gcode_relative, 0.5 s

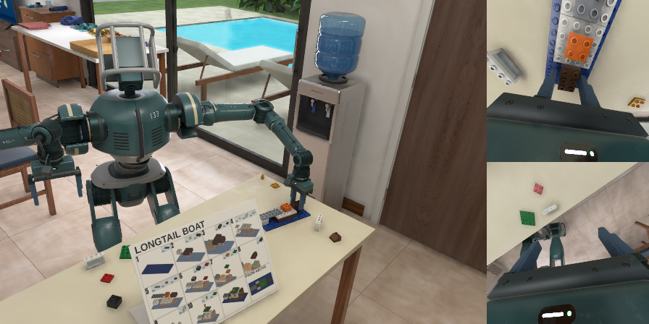R 332 -300 268, 0 1 -100, 0 -100 -1, 110. L 360 569 44, 0 1 -100, -99 -11 0, 41. Base. Camera 1513 -332 967, -78 43 -46, 46 89 6

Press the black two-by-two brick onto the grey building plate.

T1 G91 G1 X31.8 Y13.1 Z-28.6 A0.0 B0.0 C6.4 S66.6
T2 G91 G1 X6.4 Y-2.6 Z38.8 A-0.1 B0.0 C1.4 S41.4
